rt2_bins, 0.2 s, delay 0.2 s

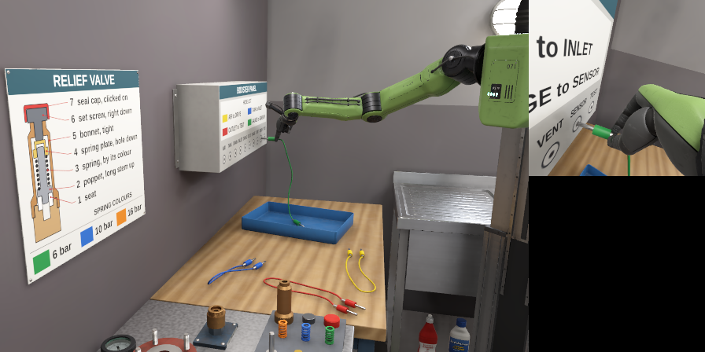R 357 -767 351, 9 -46 -88, -67 -68 29, 0, tips 16 38 124, 16 57 126, 7 44 65, -10 42 57. Base. Camera 1289 779 599, -48 -85 -22, -87 49 1

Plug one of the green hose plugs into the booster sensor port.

0 129 127 128 129 128 128 255 128 128 128 128 128 128 128 128 128 128 128 128 128 128 128
